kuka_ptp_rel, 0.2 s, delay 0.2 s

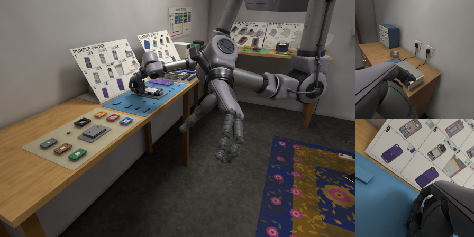R joints 13 0 68 -35 -60 57, 531 -348 19, -3 -7 -100, 69 -72 3, 8, tips 15 31 109, 22 63 110, 5 43 74, -11 40 66, -27 37 59. L joints -9 3 116 -46 -91 126, 386 430 206, 60 28 -75, 47 -88 5, 96, tips 15 12 123, 26 -105 124, 5 -106 125, -16 -106 122, -40 -102 103. Torso joints 781. Base. Camera 496 785 457, -14 -87 -48, -99 17 -1

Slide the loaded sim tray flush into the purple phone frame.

R: PTP_REL {A1 1.22, A2 -0.95, A3 -2.99, A4 -4.00, A5 -1.39, A6 0.98}
R: GRIP(8.4)
